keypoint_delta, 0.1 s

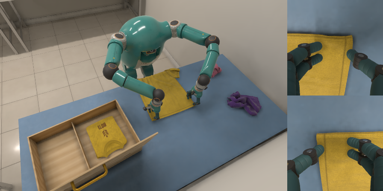R 120 992 542, -2 100 2, -40 -3 92, 39, tips 0 -27 145, 12 28 146, -12 29 146. L 409 990 663, -1 100 2, 42 2 -91, 41, tips 0 28 145, 12 -30 146, -12 -29 146. Base. Camera 1030, 4 82 57, 100 -5 0

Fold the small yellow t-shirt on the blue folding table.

R500500500503499495497499506t500496501i500502500m500502500 L500500500501499496497499504t500503501i500499500m500499500
